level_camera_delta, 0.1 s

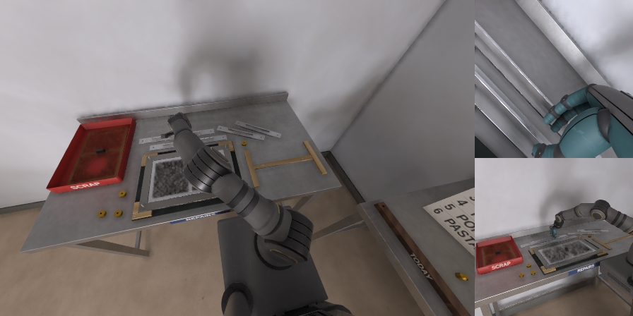R -254 592 550, 0 100 -1, -23 1 97, 25, tips 13 21 104, 20 58 106, 5 58 105. Base. Head -12 54. Camera 629, 0 81 58, 100 0 0

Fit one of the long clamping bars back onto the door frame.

R500502502501502499501t500499500i500500500m500500500 E499500
